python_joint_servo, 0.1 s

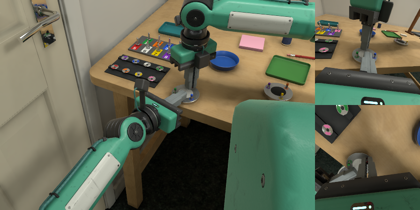R joints 34 99 -30 115 99 -91 -132, 410 -537 824, 0 0 -100, -46 -89 0, 5. L joints 65 -20 -83 70 101 -18 142, 409 -480 820, -15 -98 -14, -99 15 0, 0. Torso joints 410. Camera 146 62 1339, 39 -63 -68, -85 -52 0
right.servo_j([0.592, 1.727, -0.517, 2.007, 1.725, -1.587, -2.310])
right.gripper.move(0.005)
left.servo_j([1.143, -0.356, -1.449, 1.226, 1.760, -0.311, 2.478])
left.gripper.move(0.000)
torso.move(0.410)

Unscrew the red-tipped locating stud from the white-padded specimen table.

right.servo_j([0.592, 1.726, -0.518, 2.003, 1.725, -1.589, -2.312])
right.gripper.move(0.000)
left.servo_j([1.152, -0.358, -1.466, 1.213, 1.755, -0.321, 2.496])
